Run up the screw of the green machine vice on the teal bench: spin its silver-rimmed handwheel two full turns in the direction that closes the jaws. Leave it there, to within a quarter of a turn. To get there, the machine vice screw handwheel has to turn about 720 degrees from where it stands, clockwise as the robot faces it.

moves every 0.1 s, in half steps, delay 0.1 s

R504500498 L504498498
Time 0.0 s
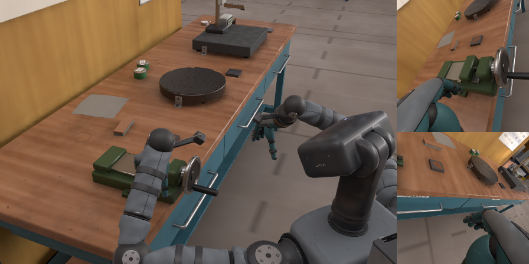C531 R549675513500600500462500593096t515488623i521606624m504606625r487607622l472604602e620653485 L469667460500600500538500407096t515512623i521394624m504394625r487393622l472396602e463658386

R504500495499502502500t500506501i500494501m500494500r500494500l500496502
R504502493495506503500t500511501i500489501m500488500r500488500l500491504
R503506487488512505500t500511501i500488501m500488500r500488500
R504512480482516508500t500512500i500488500m500488500r500488500 L501500498
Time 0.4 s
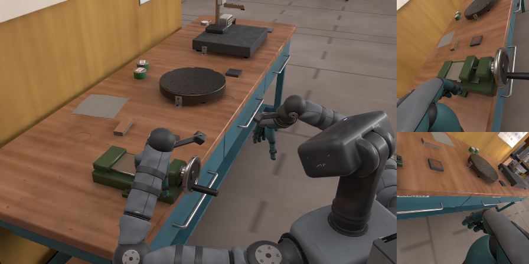C531 R549675512498600495467504594083t515498624i521595626m504596625r488596622l472597606e620653485 L469667460500600500538500407096t515512623i521394624m504394625r487393622l472396602e463658386

R506516471478518510500t500512500i500489500m500488500r500488500l501495503
R507520464478518510500t500512500i500489500m500488500r500488500l501491503
R505524457479520509500t500513500i500489500m500488500r500488500l501486503e507512501
R504526453478520510500t500511500i500488500m500488500r500488500l500484501e511502499
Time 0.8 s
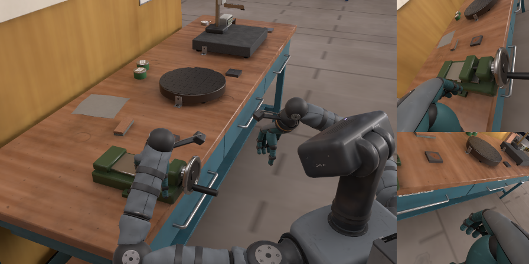C531 R549680504489597480480517596055t515512624i521581626m504582625r488582622l473587609e622656485 L469667460500600500538500407096t515512623i521394624m504394625r487393622l472396602e463658386

R499528452478518510500t500510500i500488500m500488500r500488500l500488500
R496530452478518510500t500509500i500494500m500495500r500495500l500490500
R492530454478520510500t500503500i500495500m500495500r500495500l500495500
R488530455478520510500t500503500m500497500l500496500
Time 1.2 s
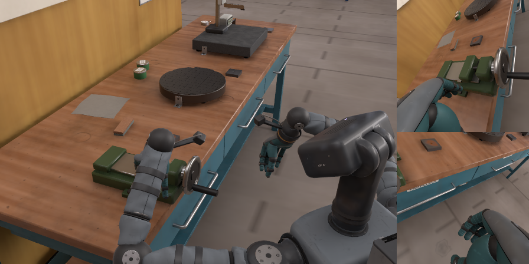C531 R548685494479592468490530595034t515522624i521571626m504572625r488572622l473574609e624658485 L469667460500600500538500407096t515512623i521394624m504394625r487393622l472396602e463658386

R483530456478518510500t500500499m500499500
R480530459478518510500t501509498i500494499m500497499
R475528462478520510500t500502500i500499500m500499500
R469528465478520507500t500504499i500497499m500498499
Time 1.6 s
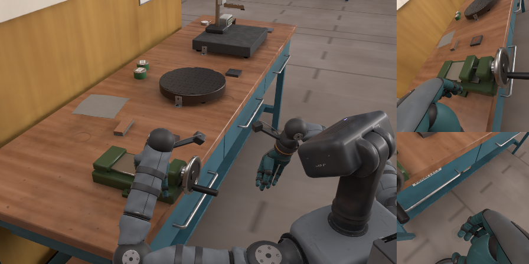C531 R542692484465583456503548588025t516527623i521566625m504568625r488569622l473571609e622665486 L469667460500600500538500407096t515512623i521394624m504394625r487393622l472396602e463658386

R466528468479518509500t500510498i500495498m500496499
R463526473478518510500t500498501i500502500m500500501
R460524476478520510500m500501501
R457524479478520510500
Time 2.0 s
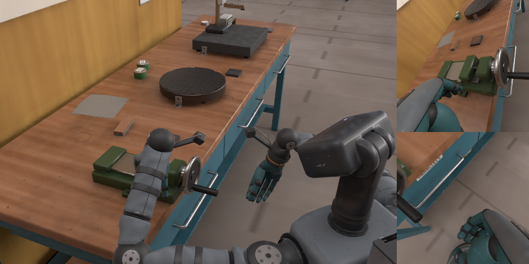C531 R533698477453572449511562578024t515528624i521567625m504567625r488569622l473571609e616670486 L469667460500600500538500407096t515512623i521394624m504394625r487393622l472396602e463658386

R456524481478520510500
R455522485478520510500
R455520488481518510500
R459518489481520510500
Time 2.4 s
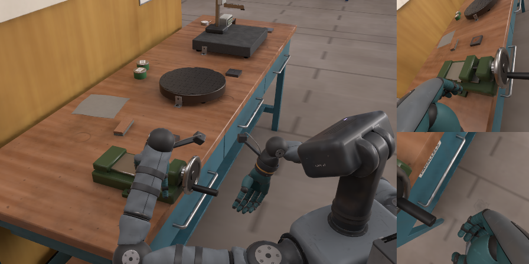C531 R522703474440559446517575564028t515525625i521568625m504568625r488569622l473571609e610676485 L469667460500600500538500407096t515512623i521394624m504394625r487393622l472396602e463658386

R465514491478520510500
R473510495478520510500
R483508496482516508500
R490506496489510506500
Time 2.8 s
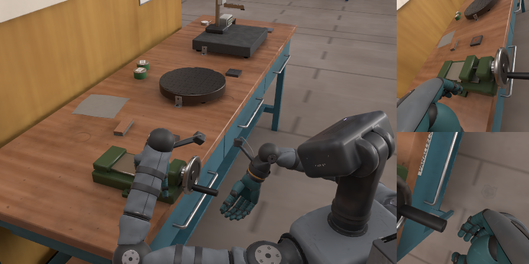C531 R515705473430548447520584550028t515525625i521568625m504568625r488569622l473571609e608680484 L469667460500600500538500407096t515512623i521394624m504394625r487393622l472396602e463658386

R497502497495506503500
hold
R501498498
hold
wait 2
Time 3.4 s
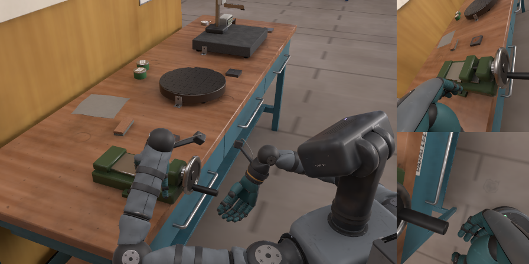C531 R514705472427544448520587546028t515525625i521568625m504568625r488569622l473571609e608682483 L469667460500600500538500407096t515512623i521394624m504394625r487393622l472396602e463658386

hold
R505498497
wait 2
R500498500t500502500m500499500r500499500
R488498505t500506500i500496500m500495500r500495500l500495500
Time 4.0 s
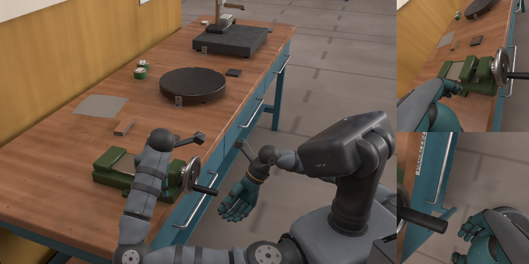C531 R514705472427544448520587546028t515525625i521568625m504568625r488569622l473571609e608682483 L469667460500600500538500407096t515512623i521394624m504394625r487393622l472396602e463658386

R474498509r500495500
R460496516499500502500t500506500i500496500m500494500r500495500l500495500
R452496519t500505500i500496500m500494500r500495500l500495500
R450498521502500501500t500505500i500496500m500494500r500495500l500495500
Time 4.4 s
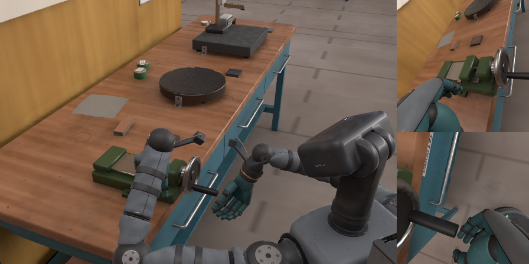C531 R506705475427544447519587545017t515532625i521564625m504562626r488564622l472566609e600680482 L469667460500600500538500407096t515512623i521394624m504394625r487393622l472396602e463658386

R455498519t500505500i500495500m500494500r500494500l500495500
R466498515t499505500i500495500m500494500r500494500l500495500
R475498510t499505500i500495500m500494500r500494500l500495500
R485498505t500505500i500495500m500495500r500494500l500495500
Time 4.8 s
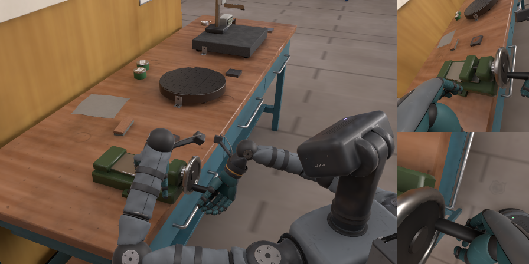C531 R497705479427544447519587546004t515537625i521558625m504555626r488557622l472559609e591678480 L468667460500600500538500407096t515512623i521394624m504394625r487393622l472396602e463658386

R492498503t500505500i500495500r500495500l500495500
Ri500495500l500496500
R503500497t500505498i500498499m500498499
R497504485t502519492i499491496m500495497
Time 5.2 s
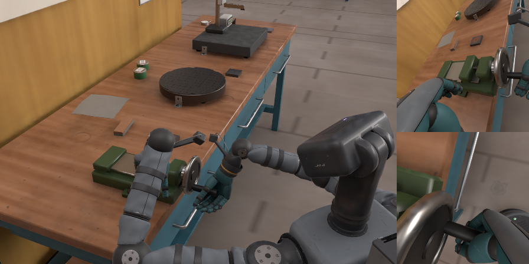C531 R495704480427544448519587546000t515542625i521553626m504551626r488551622l472554609e590677479 L469667460500600500538500407096t515512623i521394624m504394625r487393622l472396602e463658386

R492506472t504532484i499484492m501491495
R487498463t503526487i499486494m501493496
R486486459t502515494i498491497m500496498
R486468459t500501499i496498499m499498499
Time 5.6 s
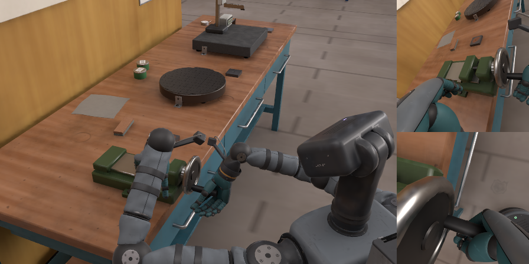C531 R493705475427544448519587546000t515551621i524551625m505550625r488551622l472553609e588678478 L469667461500600500538500407096t515512623i521394624m504394625r487393622l472396602e463658386

R489452467t500495501i498500500m499500500
R496442480e486454501 L504498498
R499436492t500496500i499499500m500499500r500498500l500499500e490446502
R505432507r500496500l500496500e492452501
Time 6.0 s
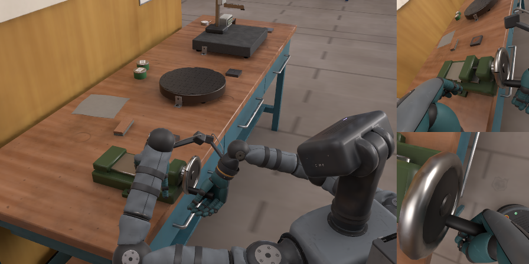C531 R491696469427543448519587546000t514549622i522555626m503550625r488551622l472553609e586670479 L469667460500600500538500407096t515512623i521394624m504394625r487393622l472396602e463658386

R511434518i500498500e493462499 L504498498
R516440527i500497499l501497500
R520448535m500500501
R523460541
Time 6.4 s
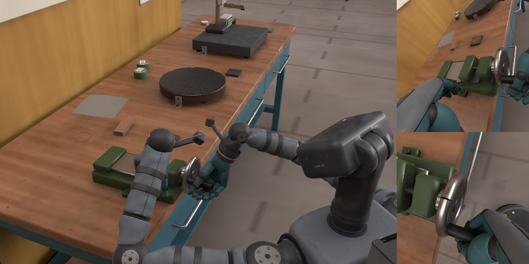C531 R492683474427543447519587546000t515547621i523557627m503548625r488547622l472549609e586662479 L469667460500600500538500407096t515512623i521394624m504394625r487393622l472396602e463658386

R525474545t501514494i499487495m501496498
R525490548t504531483i497479490m501492495
R525508551t506540474i497475487m501490493
R523526549t506539475i497478489
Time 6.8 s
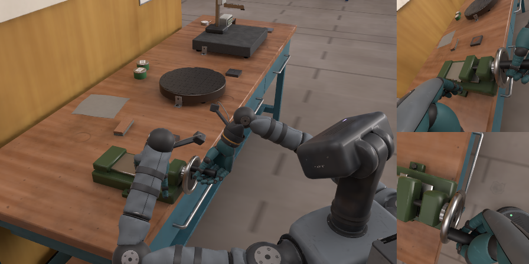C531 R496677482427543447518587546000t515548621i523554625m503545623r488547622l473549609e588660480 L469667460500600500538500407096t515512623i521394624m504394625r487393622l472396602e463658386

R523542541t506534478i498478489
R516552527t505533479i498474488m499491495 L501500498
R511560515i499473487
R506564502 L503498497
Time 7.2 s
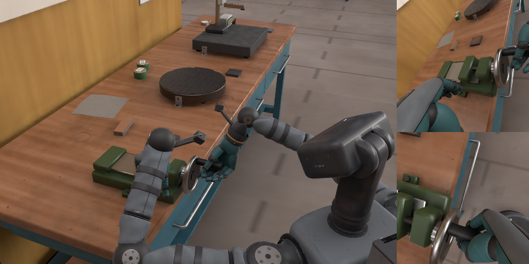C531 R499686490427544448519587546000t517553620i522557626m506547624r488547622l473549609e591665481 L469667460500600500538500407096t515512623i521394624m504394625r487393622l472396602e463658386

R502568494
R497568485m500490494
R492566472
R489556461t505527480i498475488m500491495
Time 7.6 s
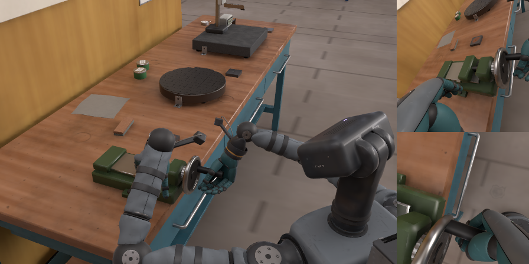C531 R499697489427544448519587547000t515554620i522557626m505547624r488547622l473549609e592671481 L469667460500600500538500407096t515512623i521394624m504394625r487393622l472396602e463658386

R487548454t504520487i498480492m501494497
R485534450t502512491i499485494m500496498
R483522449t500504496i500488497m498499500
R483506449t500496500i501494499m499501501
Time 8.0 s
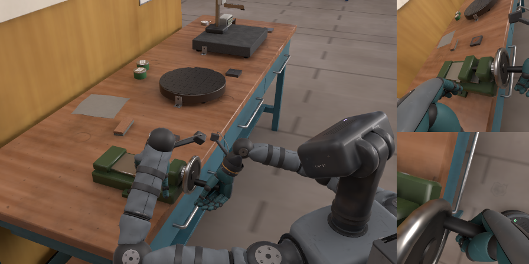C531 R495706480427544448519586547000t515554619i522556626m504545624r488547622l473549609e590676480 L469667460500600500538500407096t515512623i521394624m504394625r487393622l472396602e463658386

R482488450t499491502i500498501m500503502
R483470456
R487456463m500505502r500504500l500504500
R494446474
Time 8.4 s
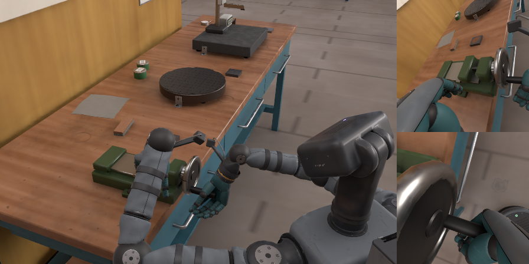C531 R491702472426543448519587546000t515549620i523556627m504545624r488547622l473549609e587674479 L469667460500600500538500407096t515512623i521394624m504394625r487393622l472396602e463658386

R499440486t498496501m499503502r500499500l500501500
R504434501l500497500
R511436512r500497500
R514442523m500501500e500454500 L504498498e500498503
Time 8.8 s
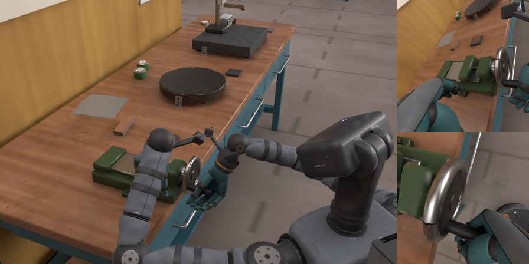C531 R491690470427543448519587546000t515547620i523557627m503547625r487547622l472550609e585666479 L468667460500600500538500407096t515512623i521394624m504394625r487393622l472396602e463658386

R518448531i499496499e502456501
R520458538
R522468542t499506499i498491497m501498499
R526480546t502522490i498481492m501494497 L503498500
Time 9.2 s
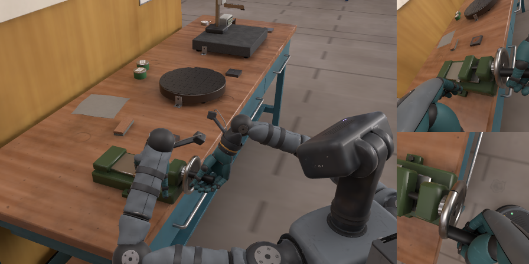C531 R494680478427543447519587546000t515545621i523558628m503547625r487547622l473549609e587659479 L469667460500600500538500407096t515512623i521394624m504394625r487393622l472396602e463658386

R526496549t505537479i497473487m501490494
R525516548t505538476i496476487m501490493
R521530540t505534478
R518546531i497476487
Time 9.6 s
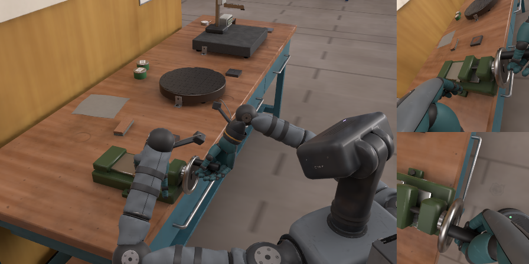C531 R498679487427543447518587546000t517551620i522555626m506547625r487547622l473549609e590660481 L469667460500600500538500407096t515512623i521394624m504394625r487393622l472396602e463658386

R513558522
R506568508t505532479
R503570497m499489494
R499568486i497474487
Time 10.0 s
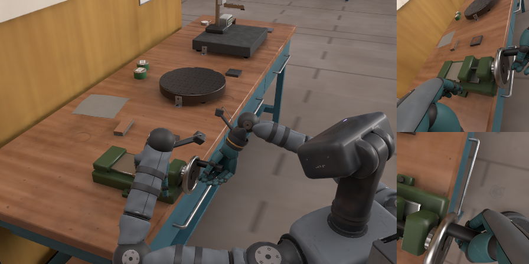C531 R499691490427544448519587546000t516553620i522556626m506547625r487547622l473549609e592667481 L469667460500600500538500407096t515512623i521394624m504394625r487393622l472396602e463658386

R495564475
R490558465m501489493
R487550460
R487538454t506526482i498476489m501490494
